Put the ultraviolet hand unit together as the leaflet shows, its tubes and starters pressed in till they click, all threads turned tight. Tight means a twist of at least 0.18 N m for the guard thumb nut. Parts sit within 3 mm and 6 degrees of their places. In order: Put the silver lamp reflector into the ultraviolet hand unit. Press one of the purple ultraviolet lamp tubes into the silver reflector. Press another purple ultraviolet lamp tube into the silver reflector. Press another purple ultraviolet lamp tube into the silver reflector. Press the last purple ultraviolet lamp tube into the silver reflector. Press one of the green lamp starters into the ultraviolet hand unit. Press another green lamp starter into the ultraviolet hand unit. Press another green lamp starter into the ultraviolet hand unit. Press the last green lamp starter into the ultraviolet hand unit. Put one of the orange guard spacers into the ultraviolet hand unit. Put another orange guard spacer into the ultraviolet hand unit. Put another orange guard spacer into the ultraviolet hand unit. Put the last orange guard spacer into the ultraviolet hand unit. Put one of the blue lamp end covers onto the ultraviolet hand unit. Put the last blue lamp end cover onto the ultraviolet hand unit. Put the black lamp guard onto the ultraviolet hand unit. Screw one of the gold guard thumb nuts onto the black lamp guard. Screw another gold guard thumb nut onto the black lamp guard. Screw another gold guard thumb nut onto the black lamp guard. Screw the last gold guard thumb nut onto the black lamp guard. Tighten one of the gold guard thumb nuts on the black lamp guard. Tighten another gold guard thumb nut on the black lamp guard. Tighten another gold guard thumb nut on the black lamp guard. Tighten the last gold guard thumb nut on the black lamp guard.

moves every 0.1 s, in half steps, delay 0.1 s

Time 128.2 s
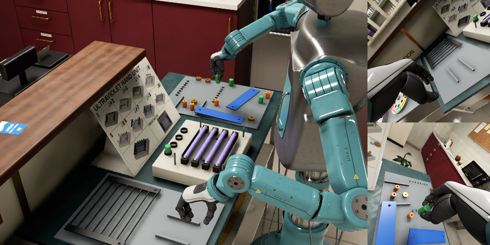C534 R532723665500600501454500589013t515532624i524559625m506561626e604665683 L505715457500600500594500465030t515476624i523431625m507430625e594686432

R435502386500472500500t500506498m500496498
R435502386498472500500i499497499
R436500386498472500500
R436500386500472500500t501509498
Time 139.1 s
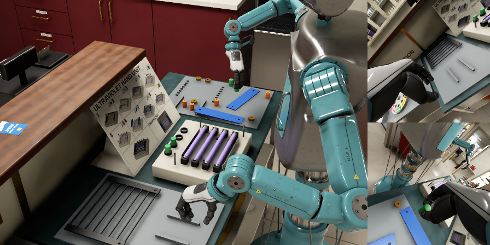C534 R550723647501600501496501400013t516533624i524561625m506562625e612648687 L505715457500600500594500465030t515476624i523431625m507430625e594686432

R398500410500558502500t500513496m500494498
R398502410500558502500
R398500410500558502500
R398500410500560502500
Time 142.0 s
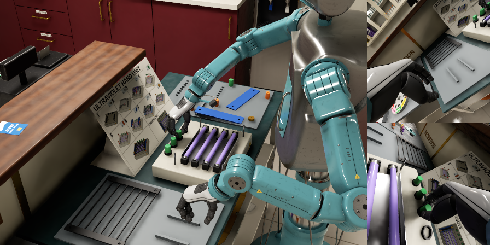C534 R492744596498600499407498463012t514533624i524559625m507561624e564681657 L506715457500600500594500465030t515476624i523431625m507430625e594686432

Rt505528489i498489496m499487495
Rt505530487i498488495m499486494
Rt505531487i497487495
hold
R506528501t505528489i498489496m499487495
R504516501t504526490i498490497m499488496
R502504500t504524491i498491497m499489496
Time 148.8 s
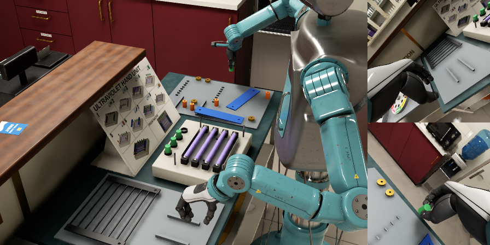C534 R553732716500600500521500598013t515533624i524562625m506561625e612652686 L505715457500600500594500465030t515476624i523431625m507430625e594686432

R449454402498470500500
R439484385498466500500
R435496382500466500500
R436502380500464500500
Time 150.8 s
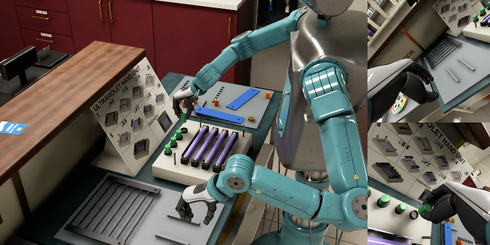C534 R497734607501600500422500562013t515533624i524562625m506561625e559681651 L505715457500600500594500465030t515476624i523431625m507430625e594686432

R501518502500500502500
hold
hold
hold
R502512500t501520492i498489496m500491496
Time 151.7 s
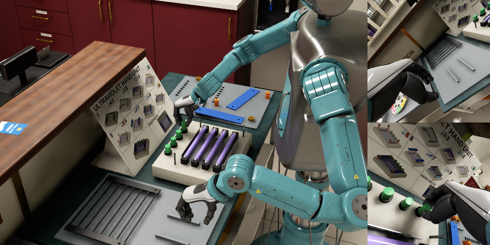C534 R497742607500600500422500562012t514534624i524561625m506561625e561685650 L505715457500600500594500465030t515476624i523431625m507430625e594686432

R504524501
R504528501t503523491i497488496
R506534501
R506536501t505523491i498490496
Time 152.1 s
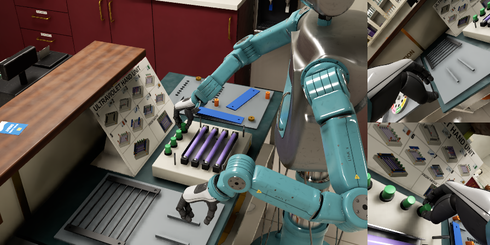C534 R497744607499600500422499562012t513534624i524560625m506561625e561685650 L506715457500600500594500465030t515476624i523431625m507430625e594686432

R508538502
Rt505525490i498489496
Rt505528489i498488496m499487495
Rt506530487i498487495m499486494
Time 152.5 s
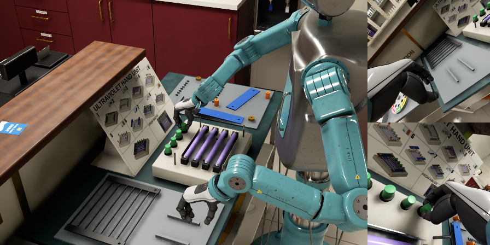C534 R497744607498600500422498562011t513534623i524560624m506561624e562686650 L506715457500600500594500465030t515476624i523431625m507430625e594686432

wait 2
R504522501t505527489i497488496m500487495
R500508502t505525490i497489496
R500500502t505523491m500488495
R500492502t505522492i498490497m500489496
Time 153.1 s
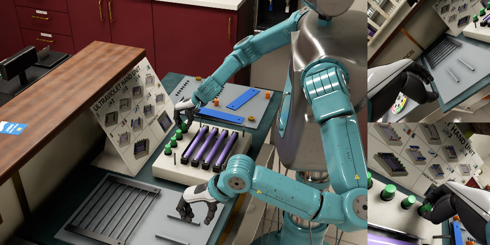C534 R497744607499600500422499562011t513535623i524560625m505561625e561686650 L505715457500600500594500465030t515476624i523431625m507430625e594686432

Rt504520493i498491497m500490496
Rt504519494i498491497
Rt503517494i498492497m500491496
Rt503515495i498493498m500492497
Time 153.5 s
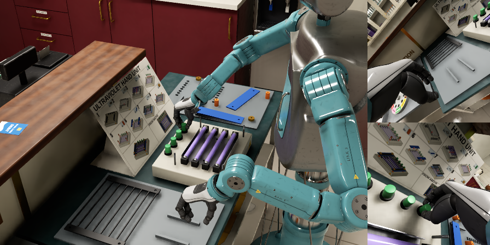C534 R497744607500600500422500562012t513534624i524561625m505561625e561686650 L505715457500600500594500465030t515476624i523431625m507430625e594686432

Rt502514495m501493497
Rt501507498i499497499m500496499
Rt500501500i500499500m499500500
R500498500t500499500i500501500m499501500
Rt500499500i500502500m500502500
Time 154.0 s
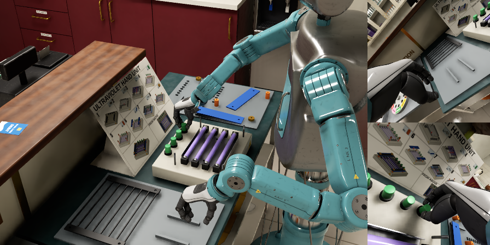C534 R497743607500600500422500562015t513532624i524562625m505562626e561686650 L505715457500600500594500465030t515476624i523431625m507430625e594686432

R500486500t500499499i500502499m500502499
R500464500t500498500i500503500m500503500
R502440511500494500500t501495500i500504500m500504500
R506422528500482500500m501503500e506456551
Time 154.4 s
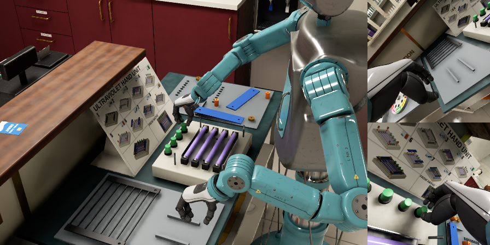C534 R497738608499600500422500562020t513530624i524565625m505565625e561684651 L505715457500600500594500465030t515476624i523431625m507430625e594686432

R510434560500462498500t502497500
R516466598500438498500
R520492622499422498500
R524500631499416498500
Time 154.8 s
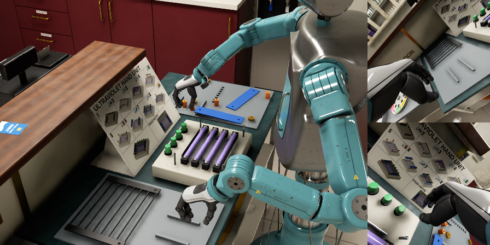C534 R499728623500600501406500533026t515526624i524567625m506567625e568674666 L505715457500600500594500465030t515476624i523431625m507430625e594686432

R521500620498424500500e593422569
R515500600498438501500e562436541
R511500583500448502500e542454524
R513504577500450500500
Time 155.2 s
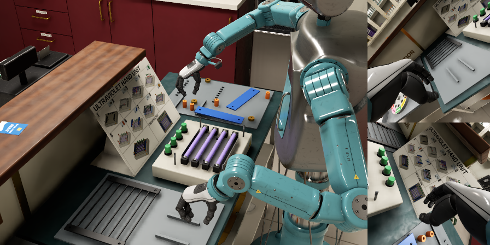C534 R503728645501600500401501483026t515526624i524567625m506567625e588659682 L505715457500600500594500465030t515476624i523431625m507430625e594686432

R511512577500452500500
R511520575500454500500
R511532566500458500500
R507556547500468502500
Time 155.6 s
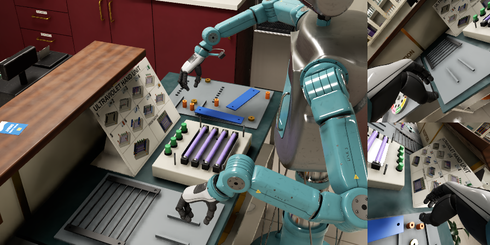C534 R506730661500600500412501452026t515526624i524567625m506567625e591656683 L505715457500600500594500465030t515476624i523431625m507430625e594686432

R504578526500478502500
R504584511
R501570502
R500540500
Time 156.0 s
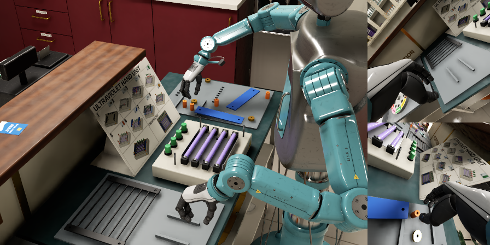C534 R506745667500600500419500441026t515526624i524567625m506567625e588664680 L505715457500600500594500465030t515476624i523431625m507430625e594686432

hold
hold
hold
hold
R500516500
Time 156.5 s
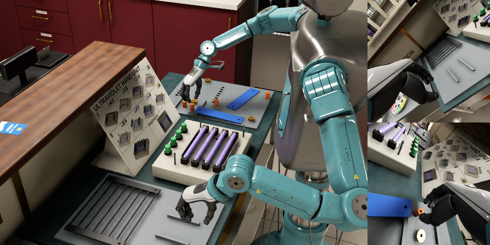C534 R506749667500600500419500441026t515526624i524567625m506567625e587667679 L505715457500600500594500465030t515476624i523431625m507430625e594686432

R500532498
R500538498
R500532500t500502500i500498500m500498500
R502520500t500505500i500496500m500495500
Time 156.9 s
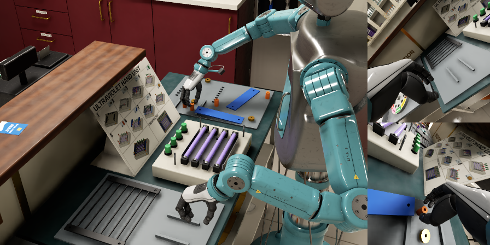C534 R506755666500600500419500441026t515526624i524567625m506567625e585670677 L505715457500600500594500465030t515476624i523431625m507430625e594686432

hold
Rt500504500i500496500m500495500
Rt500503500i500496500m500496500
Rt500503500i500496500
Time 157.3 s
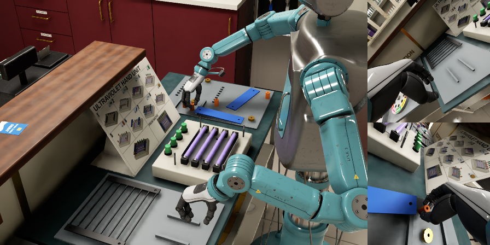C534 R507756666500600500419500441016t515531624i524562625m506561625e585672676 L505715457500600500594500465030t515476624i523431625m507430625e594686432

Rt500499500i500501500m501500500
Rt500504499i499499499m500498499
Rt500508498i499497499m500496498
hold
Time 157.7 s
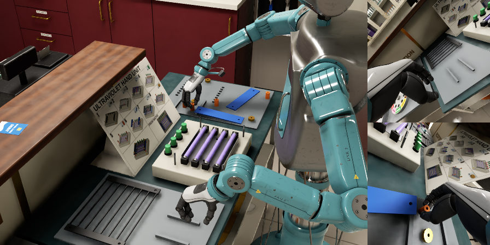C534 R507756666500600500419500441013t515532624i524561625m506560625e585672676 L505715457500600500594500465030t515476624i523431625m507430625e594686432

R500498500
R500480500t501508497i499496498m500496498
R500456500t501509497i499494498m500495498e507468516
R498422500t500510497
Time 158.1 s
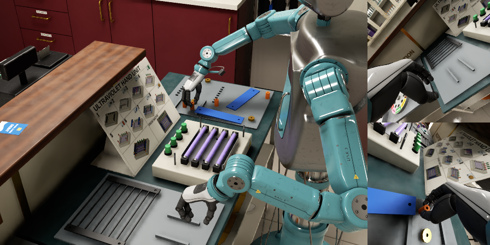C534 R507754666500600500419500441011t516534624i523560625m506560625e585671677 L505715457500600500594500465030t515476624i523431625m507430625e594686432

R499398496500498498500
R497384479500496498500m499495498
R492386455498494500500t500511497m499494498
R487420417498488500500t501513496i499494498
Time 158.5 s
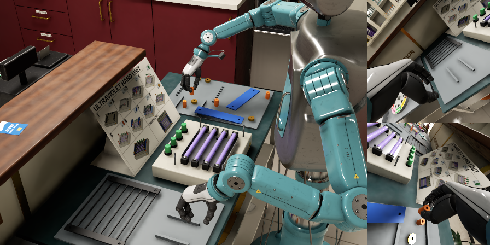C534 R506732663500600501421500439011t516534624i524560625m506559625e589660682 L505715457500600500594500465030t515476624i523431625m507430625e594686432

R480458384500484500500i499493498m500494498e468486495
R476486367500482500500m500493497
R475494364498482500500
R477500363498482500500
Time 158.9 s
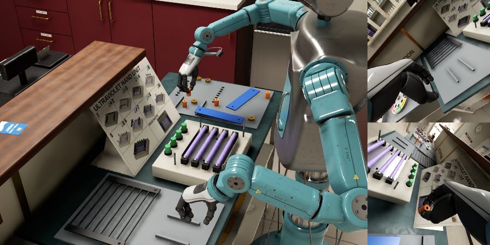C534 R502724640500600500428500431010t516534624i524560625m506559625e584656681 L505715457500600500594500465030t515476624i523431625m507430625e594686432

R479500363500480500500
R478500365500480500500
R476500365500482500500e423512445
R476500365498482500500e421510436
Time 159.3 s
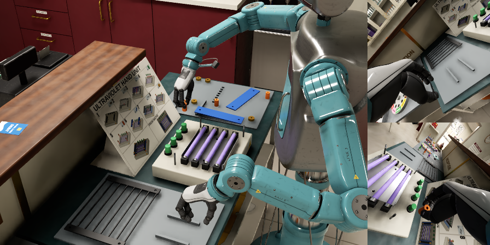C534 R498724611500600500438501422009t516534624i524559625m506559625e570660673 L505715457500600500594500465030t515476624i523431625m507430625e594686432

R477500363498482501500e422510428
R476502365500482502500
R476500365500482502500
R476498365500480500500
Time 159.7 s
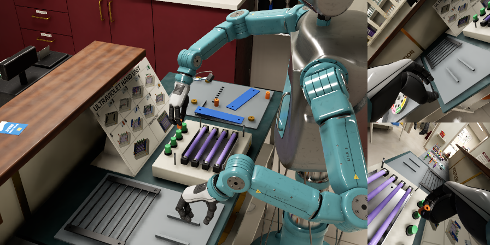C534 R493724583500600500449500414009t516534624i524559625m506559625e553662658 L505715457500600500594500465030t515476624i523431625m507430625e594686432

R479500372500482500500
R484514402500486502500
R490526436500492502500t499513496
R495520470e491506469
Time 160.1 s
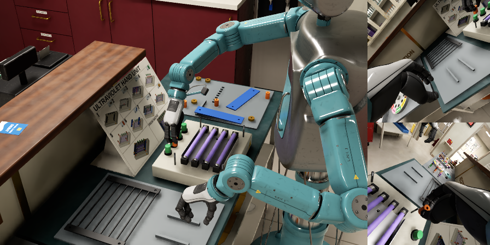C534 R489726559500600500459500409009t516534624i524559625m506559625e542665638 L505715457500600500594500465030t515476624i523431625m507430625e594686432

R498508491
hold
hold
R500500500
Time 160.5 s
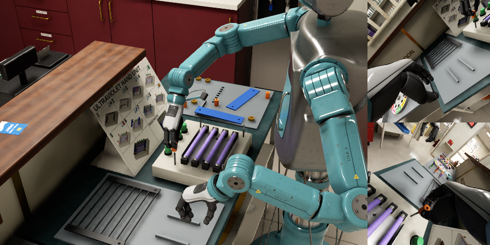C534 R489728557500600500460500408009t516534624i524559625m506559625e541666634 L505715457500600500594500465030t515476624i523431625m507430625e594686432

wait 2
R500510500498498500500
R502522500
R502524500
R500518500
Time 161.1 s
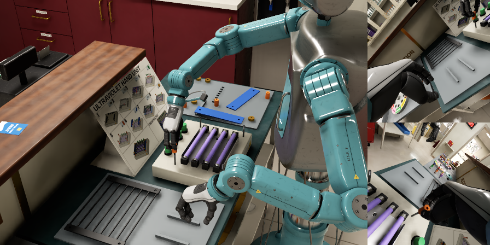C534 R489730557500600499460499408009t515534624i524559625m506559625e542668633 L505715457500600500594500465030t515476624i523431625m507430625e594686432

hold
hold
R500500500
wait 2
R500530500
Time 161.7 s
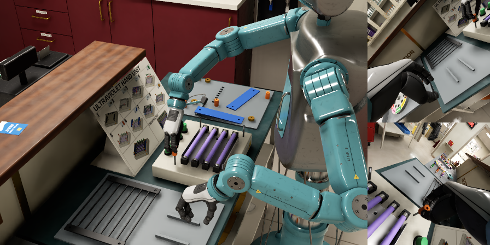C534 R489732557500600499460499408009t515534624i524559625m506559625e542669633 L505715457500600500594500465030t515476624i523431625m507430625e594686432

R500558500
R500562500
R500544500t500509497i499495498m500495498
R500522500t500503499i500498499m500498499
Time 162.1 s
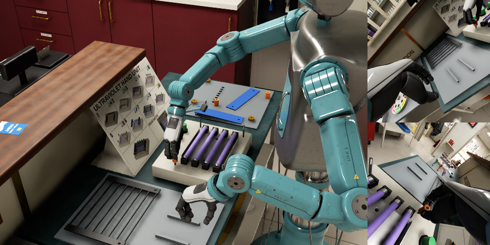C534 R489741557500600499460500408009t515534624i524559625m506559625e543674630 L505715457500600500594500465030t515476624i523431625m507430625e594686432

R500504500t500499500i500501500m500501500
R500488500t500499500i500502500m500502500
R500472502t500499500i500502500m500502500
R500446502t500498500i500503500m500502500e489466520
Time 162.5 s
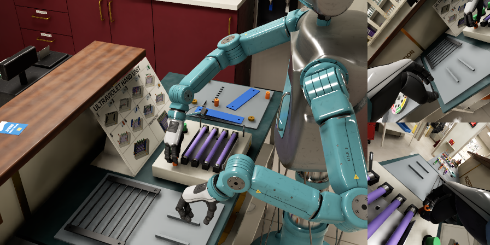C534 R489743557500600499461499408013t516532624i524560625m506560625e544675629 L505715457500600500594500465030t515476624i523431625m507430625e594686432

R500426510500502500500t500498500m500502500
R504432552500510500500t500495500i500505500m500506500
R509454599500520500500
R513478628500528500500
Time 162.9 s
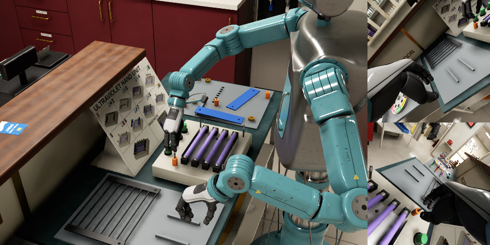C534 R489730561500600499458499409018t515530624i524564625m506563625e543668637 L505715457500600500594500465030t515476624i523431625m507430625e594686432

R511492634500530498500e557482600
R511500634500530498500e561482590
R511500634500530498500e565482581
R513502637500530498500
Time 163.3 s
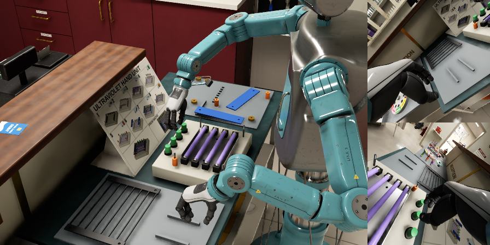C534 R491727588500600499440499420025t515527624i524567625m506567625e554664658 L505715457500600500594500465030t515476624i523431625m507430625e594686432

R512500639500530500500
R513500637500528500500
R513500637500528500500
R511502636502530500500e561482539
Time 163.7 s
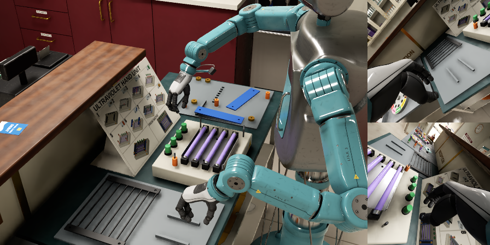C534 R494727617500600499424499435025t515527624i524567625m506567625e569661672 L505715457500600500594500465030t515476624i523431625m507430625e594686432

R511500636502530499500e556478534
R513500637500530498500e551482527
R513502637500530500500e548488522
R512512632500530500500e538494515
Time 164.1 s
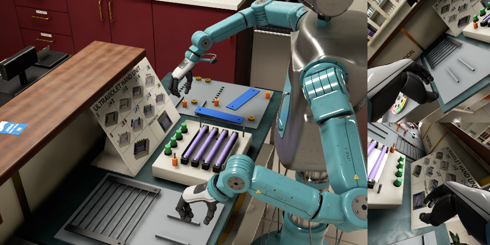C534 R496727646500600500412500453025t515527624i524567625m506567625e581657680 L505715457500600500594500465030t515476624i523431625m507430625e594686432

R510530622502526500500e523504507
R505556590502518500500
R504578552500512500500
R503586521
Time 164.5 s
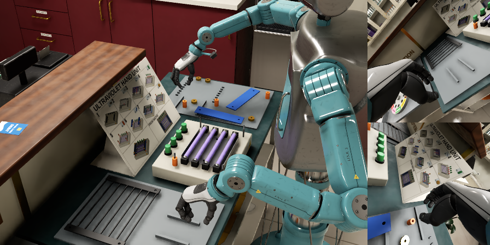C534 R498733670500600500405500469025t515527624i524567625m506567625e587658682 L505715457500600500594500465030t515476624i523431625m507430625e594686432

R501578506
R500548500502500500500
R500518500
R500502500
